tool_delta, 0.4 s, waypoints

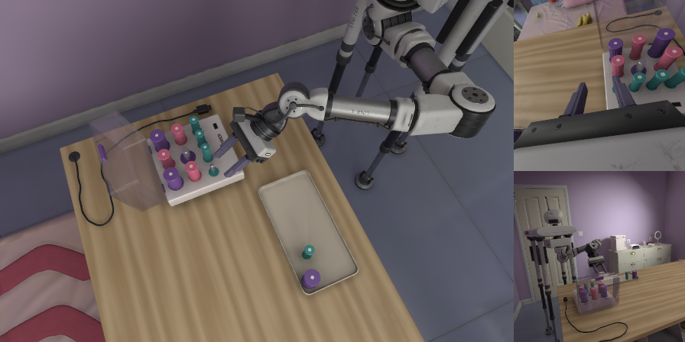R -78 815 376, -70 61 -38, -47 1 88, 46. Base. Camera 959, 0 92 40, 100 0 0

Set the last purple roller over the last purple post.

R472355486521502485500 B500500500
